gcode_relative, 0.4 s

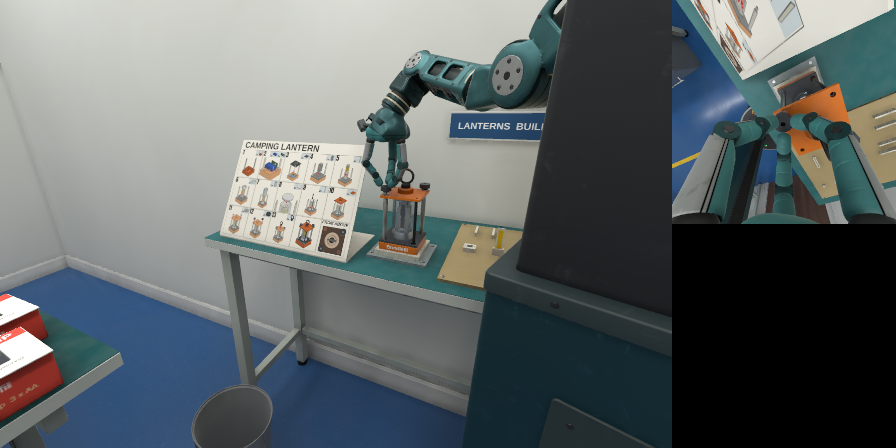R 222 495 188, 0 0 -100, 77 -64 0, 17, tips 0 -17 152, 15 9 153, -14 8 153. Base. Camera -408 41 370, 66 66 -35, 70 -72 -2

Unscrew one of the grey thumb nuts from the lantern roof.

G91 G1 X-0.4 Y0.0 Z-9.3 A-0.1 B-0.2 C22.2 S16.6
